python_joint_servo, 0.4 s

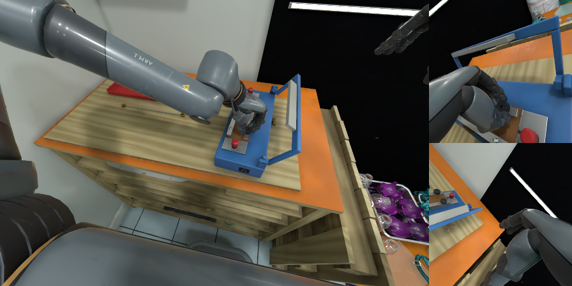R joints 47 92 -10 118 96 -84 28, 523 -303 320, 0 0 -100, 97 26 0, 96, tips 17 -13 122, 29 106 123, 6 107 125, -18 107 121. L joints 117 63 -113 133 69 -31 56, 471 -21 112, 0 1 -100, -63 78 1, 16, tips 16 -30 123, 25 -63 125, 6 -62 124, -14 -43 56. Torso joints 595. Base. Camera 123 14 481, 59 12 -80, 19 -98 0
right.servo_j([0.815, 1.610, -0.172, 2.051, 1.670, -1.470, 0.485])
right.gripper.move(0.096)
right.move_thumb(0.017, -0.013, 0.122)
right.move_index(0.029, 0.106, 0.123)
right.move_middle(0.006, 0.107, 0.125)
right.move_ring(-0.018, 0.107, 0.121)
left.servo_j([2.038, 1.095, -1.966, 2.320, 1.201, -0.539, 0.984])
left.gripper.move(0.016)
left.move_thumb(0.016, -0.030, 0.123)
left.move_index(0.025, -0.063, 0.125)
left.move_middle(0.006, -0.062, 0.124)
left.move_ring(-0.014, -0.043, 0.056)
torso.move(0.595)
base.move(0.000, 0.000, 0.000)

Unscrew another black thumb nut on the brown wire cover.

right.servo_j([0.807, 1.614, -0.167, 2.051, 1.673, -1.466, 0.482])
right.move_index(0.029, 0.106, 0.124)
left.servo_j([2.046, 0.931, -1.889, 2.354, 1.062, -1.072, 1.893])
left.gripper.move(0.001)
left.move_thumb(0.019, -0.047, 0.118)
left.move_index(0.024, -0.053, 0.121)
left.move_middle(0.006, -0.054, 0.121)
left.move_ring(-0.013, -0.043, 0.056)
